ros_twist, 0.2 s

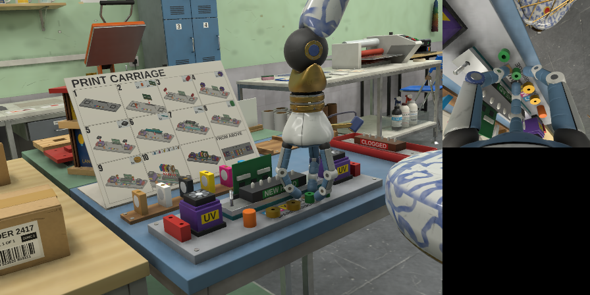R 341 151 24, 0 1 -100, -50 87 1, 28, tips 0 -22 147, 19 11 147, -19 11 147. Base. Camera -181 703 304, 80 -55 -24, -59 -81 -8

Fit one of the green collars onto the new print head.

twist: {linear: {x: 0.001, y: 0.001, z: -0.014}, angular: {x: 0.00, y: 0.00, z: 0.00}}
gripper: {position: 0.028}
thumb: {thumb_x: 0.000, thumb_y: 0.000, thumb_z: 0.000}
index: {index_x: 0.000, index_y: 0.000, index_z: 0.000}
middle: {middle_x: 0.000, middle_y: 0.000, middle_z: 0.000}
cmd_vel: {linear: {x: 0.000, y: 0.000}, angular: {z: 0.00}}
